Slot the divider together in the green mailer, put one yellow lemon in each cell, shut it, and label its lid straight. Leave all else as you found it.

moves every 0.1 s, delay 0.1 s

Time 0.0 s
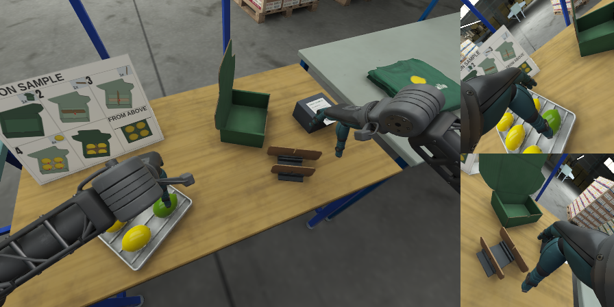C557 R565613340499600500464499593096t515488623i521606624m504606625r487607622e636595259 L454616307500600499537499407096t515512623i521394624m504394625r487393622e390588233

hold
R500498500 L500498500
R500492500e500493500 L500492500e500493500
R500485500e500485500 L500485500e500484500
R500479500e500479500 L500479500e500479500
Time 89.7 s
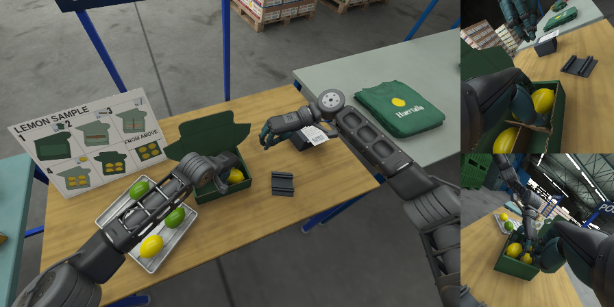C557 R525635349458591492411458482000t514540623i524547625m506549625r490541561e610607284 L499665336513599501444508417036t515489624i515421625m506455563r490458556e422611246

L499512501
Ri501501500 L499507500
hold
hold
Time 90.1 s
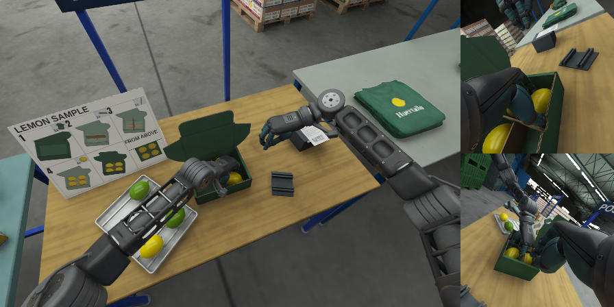C557 R525635349458591492411458482000t514540623i523548625m506549625r490541561e610607284 L498669336513599501444508417036t515489624i515421625m506455563r490458556e423612245

L500499501
hold
hold
hold
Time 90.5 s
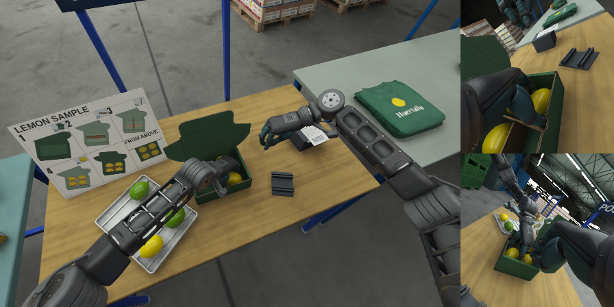C557 R525635349458591492411458482000t514540623i524547625m506549625r490541561e610607284 L498669336513599501444508417036t515489624i515421625m506455563r490458556e423612245

Lt500490499i501510499
Lt500498500i500502500
Lt500501500i500498500
Lt500502500i500497500
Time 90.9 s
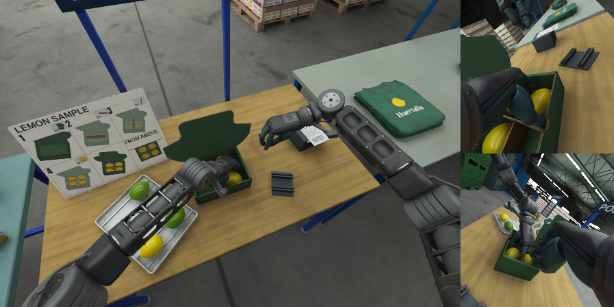C557 R525635349458591492411458482000t514540623i524547625m506549625r490541561e610607284 L498669336513599501444509417038t515490624i514419625m506455563r490458556e423612245

hold
hold
L500498500
L500491500
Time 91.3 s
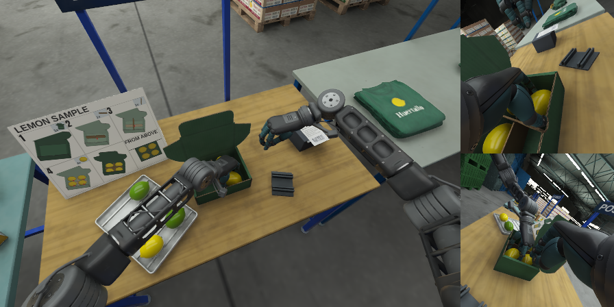C557 R525635349458591492411458482000t514540623i524547625m506549625r490541561e610607284 L498669336513599501444509417040t515492624i514417625m506455563r490458556e423612245

L500482499
L500472497t500499500i500499500m500501502r500501502
L496467492500498500500m500501506r500501505e483489500
L482474480499492501500t500499500m500502507r500501506
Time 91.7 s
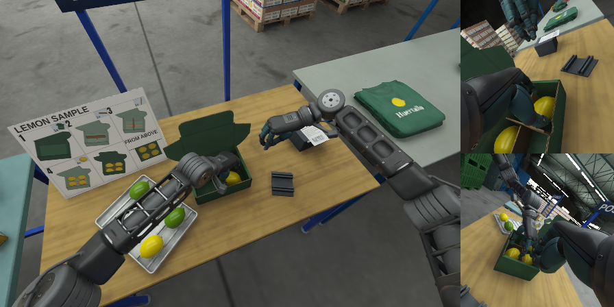C557 R525635349458591492411458482000t514540623i524547625m506549625r490541561e610607284 L498658335513599502445509417039t515491624i514417625m506456565r490458558e419608245

L467485468498486501500t500499500m500500506r500501506
L459494461497482501500m500500505r500501505
L457498460497481501500m500499504
L457499461497481501500r500500502
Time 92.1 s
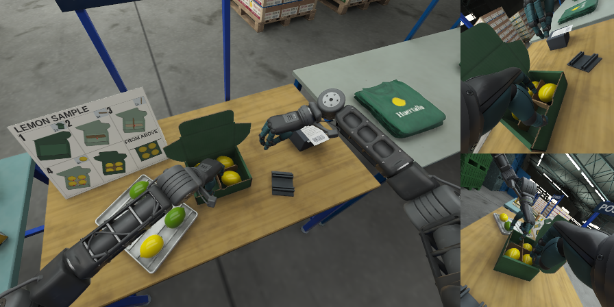C557 R525635349458591492411458482000t514540623i524547625m506549625r490541561e610607284 L481653320511599502467505406039t515490624i514417625m506457573r490460565e402610233

L456500461497481502500e468500463
L456501461496481502500e471497463
L456502461496481501500e473497461
L456504461497481501500e476496460
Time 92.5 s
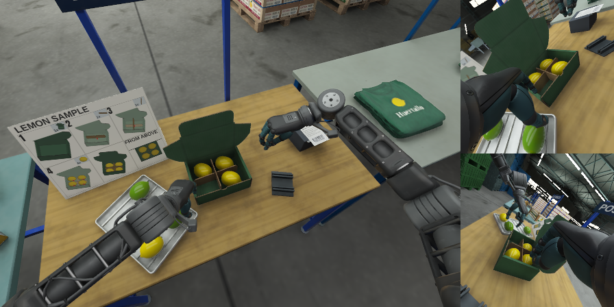C557 R525635349458591492411458482000t514540623i524547625m506549625r490541561e610607284 L462653303509600501495501400039t515490624i514417625m506456574r490460566e389610216

L456505460497482502500e478494459
L457506461497482502500e480491460
L460507463497483502500e483489462
L466507468497485501500e487489467
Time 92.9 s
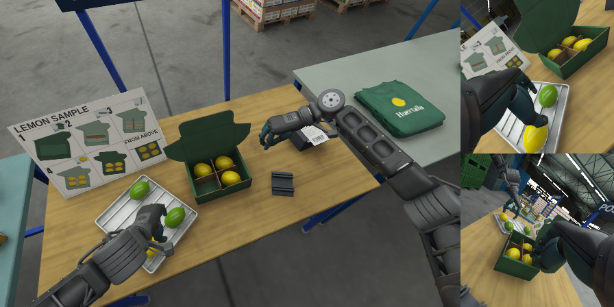C557 R525635349458591492411458482000t514540623i524547625m506549625r490541561e610607284 L446655288507600499519498402039t515490624i514417625m506456574r490460566e382607202

L473506474498488501500e491490474
L481505483498492501500
L488503490499495501500
L495501496
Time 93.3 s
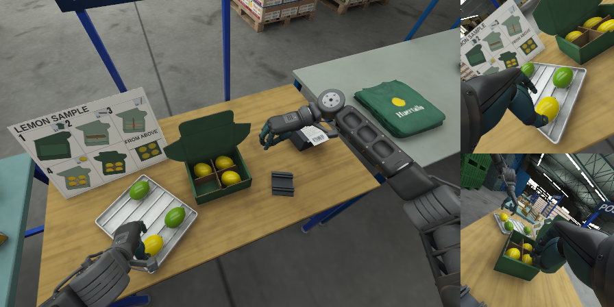C557 R525635349458591492411458482000t514540623i524547625m506549625r490541561e610607284 L435657278506600498535496406039t515490624i514417625m506456574r490460566e378603190

L499500499
hold
hold
Ri500502500 L500504501499495500500t500506500i500493500
L501509501499491500500
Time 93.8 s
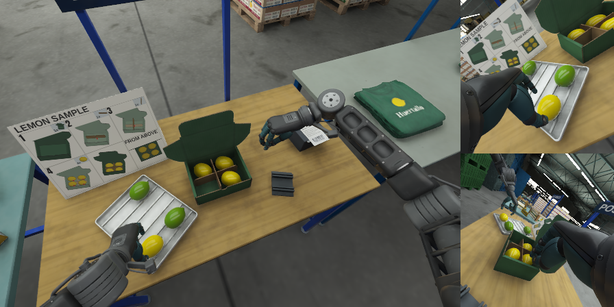C557 R525635349458591492411458482000t514540623i524547625m506549625r490541561e610607284 L434658277506600497538495408041t515491624i514415625m506456574r490460566e378603189

L502518501500491500500
L501525501500494500500i501499500
L500524500500497500500
L499517500t500501500
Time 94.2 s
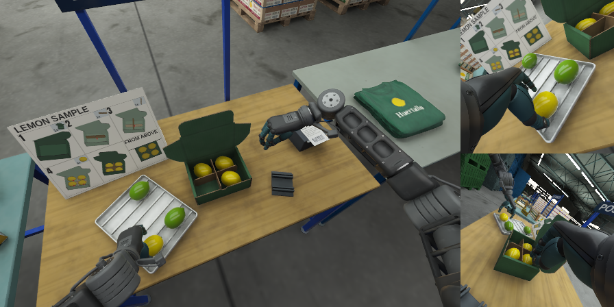C557 R525635349459591492411458482000t514540623i523547625m506549625r490541561e610607284 L435666278506600497547495412048t515496624i515410625m506456574r490460566e380608191

Rt499502499 L500509500
hold
L500501500
hold
Lt501494500i500506500
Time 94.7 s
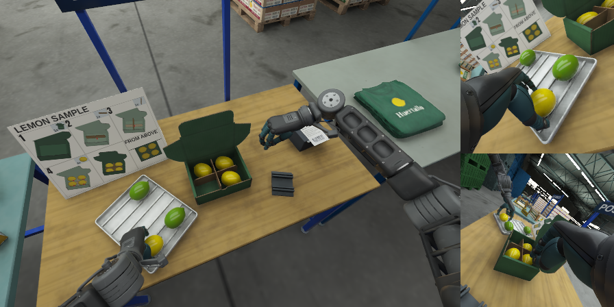C557 R525635349458591492411458482000t514540623i523547625m506549625r490541561e610607284 L435670277506600498547495412049t515497624i515410625m506456574r490460566e381609190

Lt501488500i500512500
Lt500488500i500512500
Lt499500500i500506500
Lt500496500
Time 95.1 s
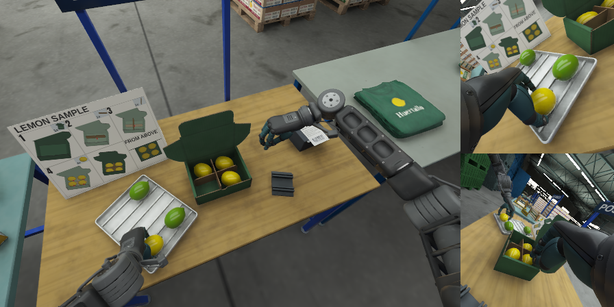C557 R525635349458591492411458482000t514540623i523547625m506549625r490541561e610607284 L435670277506600498547495412038t515490624i515419626m506456574r490460566e381609190

Lt501490499i501509499m500500497r500500497
Lt501484499i501512499
Lt501486499m500500497r500500497
Lt501484498i501515498m500500497r500500497
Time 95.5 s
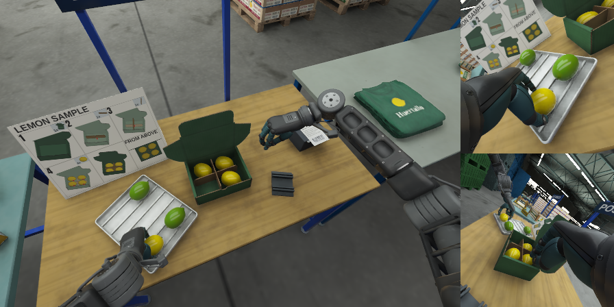C557 R525635349458591492411458482000t514540623i523547625m506549625r490541561e610607284 L435670277506600498547495412035t515488624i515419626m506456571r490459563e381609190

Lm500500497
L500498500i501516498m500500497r500500497
L500490500m500500497r500500497
L500480500
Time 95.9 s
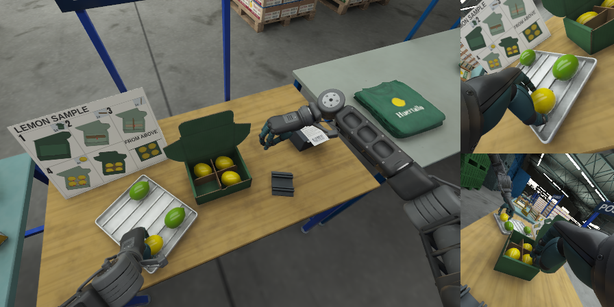C557 R525635349458591492411458482000t514540623i523547625m506549625r490541561e610607284 L435668277506600498547495412034t515487624i515420625m506456567r490459559e381609190

L501467502500501500500m500500497r500499498e494488506
L504457506500503500500e494486511
L516463520500511500500e500494523
L529475535500520500500m500499498r500499499
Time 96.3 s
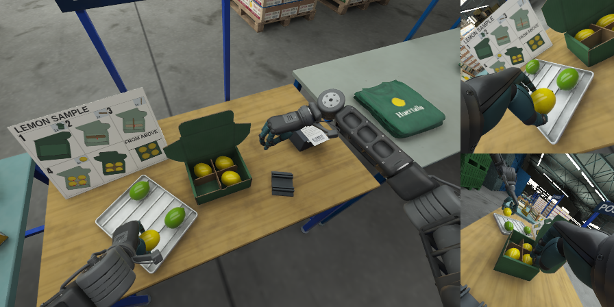C557 R525635349458591492411458482000t514540623i523547625m506549625r490541561e610607284 L436654279506600498544495410034t515487624i515420625m506456564r490459557e379605193

L537485544500526500500
L539491547500528500500
L538496547500528500500
L539498547500528500500
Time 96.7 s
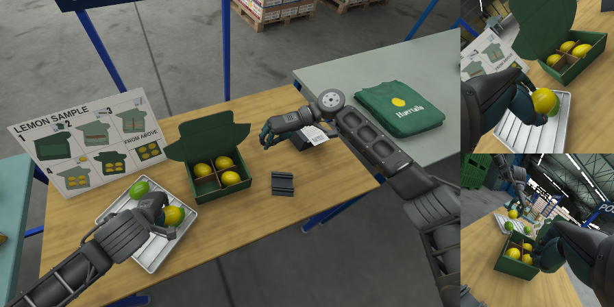C557 R525635349459591492411458482000t514540623i523547625m506549625r490541561e610607284 L454649300504600495501495400035t515487624i515420625m506455563r490458556e387607215

L539501547501529500500e525495544
L538502546501528499500
L533503541501525499500
L529504535501521500500
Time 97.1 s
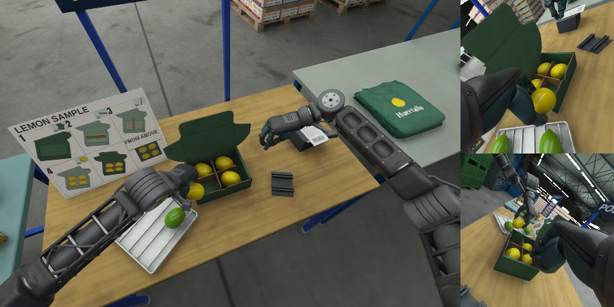C557 R525635349459591492411458482000t514540623i523547625m506549625r490541561e610607284 L468649318502600494465495406035t515487624i515420625m506455563r490458556e396606229

L520503525500514500500
L512502515500509500500
L505501507
hold
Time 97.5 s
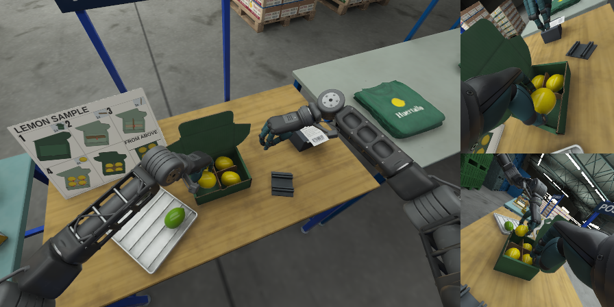C557 R525635349458591492411458482000t514540623i523547625m506549625r490541561e610607284 L476650327501600493447495415035t515487624i515420625m506455563r490458556e406604240

L500500500
hold
L500501500
L500507500
L500515501
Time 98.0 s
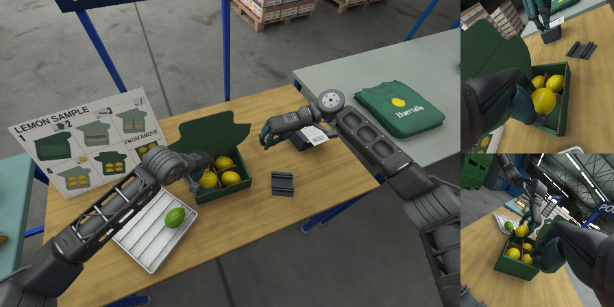C557 R525635349458591492411458482000t514540623i523547625m506549625r490541561e610607284 L476652327501600494448495415035t515487624i515420625m506455563r490458556e406605240

L500524501
L500529501
L500529500
L500525500
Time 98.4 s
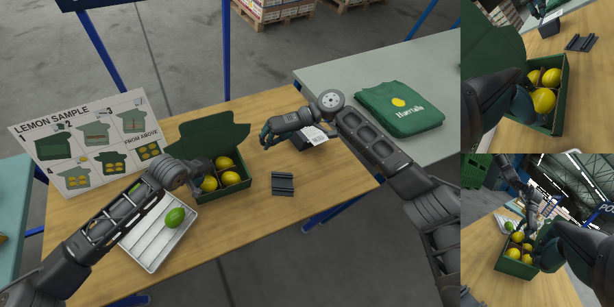C557 R525635349458591492411458482000t514540623i523547625m506549625r490541561e610607284 L476663328501600493448495415035t515487624i515420625m506455563r490458556e409609239

L500518501
L500512501
L500506501
hold
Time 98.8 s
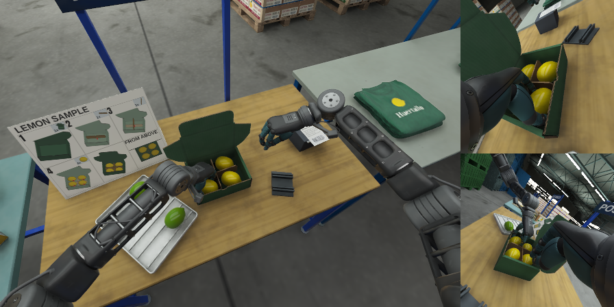C557 R525635349458591492411458482000t514540623i523547625m506549625r490541561e610607284 L476669328501600493448495415035t515487624i515420625m506455563r490458556e410611238

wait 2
Rt500501500i501505501
Rt499492502i502519504m499493492
Rt498469504i500535505m499488475r500500501
Rt497460503i495550500m499491460r500500503
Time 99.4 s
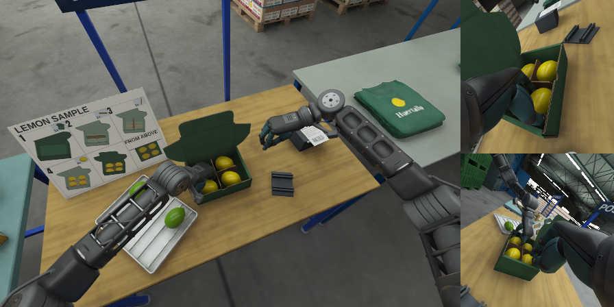C557 R525635349458591492411458482008t513529625i524562628m505542614r490541561e610607284 L476669328501600494448495415035t515487624i515420625m506455563r490458556e410611238

Rt501458497m501501462r500499505
Rt502474496
Rt502485496i495511496
Rt501495499m500502497
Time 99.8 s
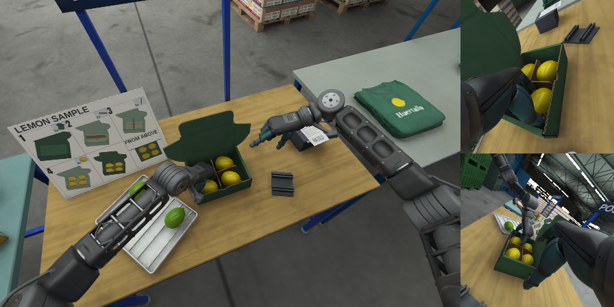C557 R525635349458591492411458482066t513490623i519600626m506542577r490540566e610607284 L476669328501600494448495415035t515487624i515420625m506455563r490458556e410611238

Rm500501498
Rt501500500
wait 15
Rt500517502i500490500 Lt501492499i501508499
Rt500518502i500489500 Lt500499500i500501500
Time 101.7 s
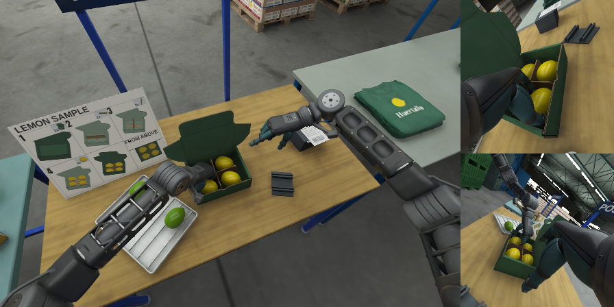C557 R525635349458591492411458482070t515487623i515602625m506543574r490540566e610607284 L476669328501600494448495415035t515487624i515420625m506455563r490458556e410611238

Rt500516501i500489500 Lt500502500i500498500
Rt500501500i500501500 Lt500504500i500496500
Rt500507500i500493500m500500499r500500499
Rt500504500i500498500m501500500r500501500 Lt500503500i500498500
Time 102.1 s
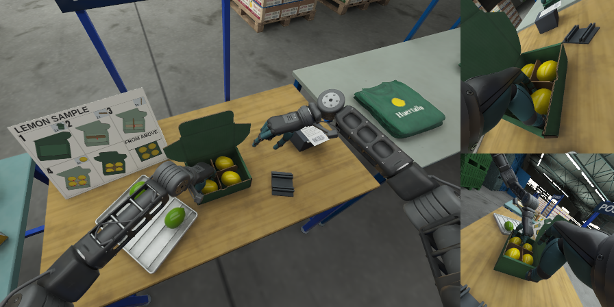C557 R525635349458591492411458482047t515505625i515591626m506543574r490540566e610607284 L476669328501600494448495415039t515490624i515417625m506455563r490458556e410611238

Rt500511500i500491500m500500499r500500499
Rt500501500i500499500m500500501r500500501 Lt500502500i500499500
Rt500504500i500493500m500500499r500500499 Lt499502500
Rt500496500i500501500m500500501r500500501
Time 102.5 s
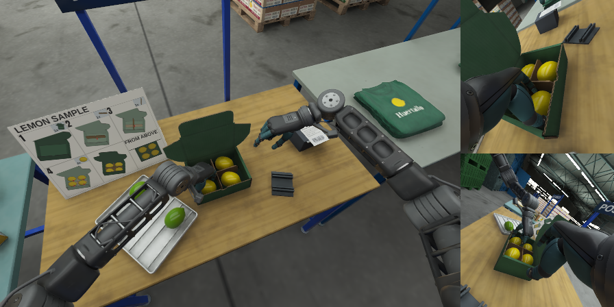C557 R525635349458591492411458482037t515511625i515584626m506543574r490540566e610607284 L476669328501600494448495415041t516492624i515416625m506455563r490458556e410611238

R500499500 L499496499t499503500i500499500
R499497501502499501500 L499488499e495493502
R498494501505497503500 L499477499501501500500
R497491502508494506500 L499464497
